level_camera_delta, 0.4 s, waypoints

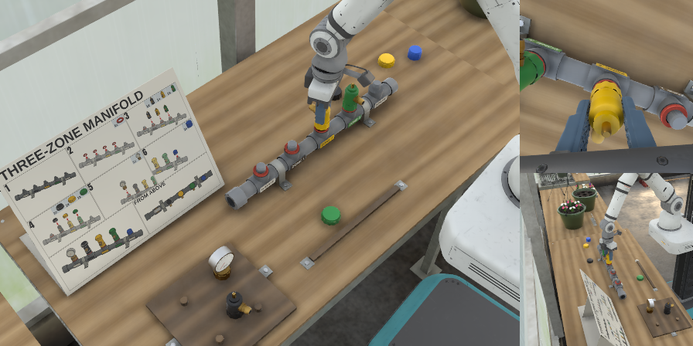R 140 1110 1038, 0 100 0, -37 0 -93, 31. Base. Camera 1228, 0 79 61, 100 0 0

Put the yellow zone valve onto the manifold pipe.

R500500500500500499515 B500500500
